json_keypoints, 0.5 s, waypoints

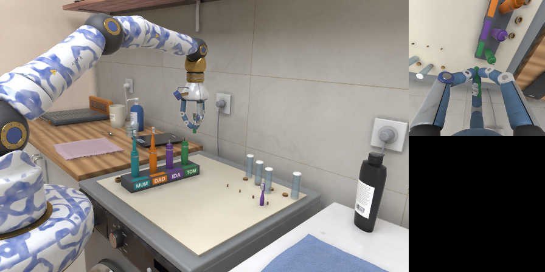R 657 143 199, 3 3 -100, 32 95 4, 5, tips 0 -10 145, 9 5 146, -9 5 146. Base. Camera -27 -634 441, 66 70 -26, 73 -68 3
{"arm": {"points": [653.2, 139.6, 318.7, 653.1, 131.7, 198.4, 661.0, 155.0, 199.4], "thumb": [0.0, -9.9, 145.0], "index": [8.8, 5.3, 145.8], "middle": [-9.4, 5.3, 146.1]}, "base": [0.0, 0.0, 0.000]}

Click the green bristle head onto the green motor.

{"arm": {"points": [646.7, 182.2, 305.6, 645.3, 158.6, 184.6, 653.8, 214.9, 186.9], "thumb": [0.0, 18.1, 125.0], "index": [-26.9, -14.1, 110.8], "middle": [27.1, -15.7, 110.6]}, "base": [0.1, 0.1, 0.000]}
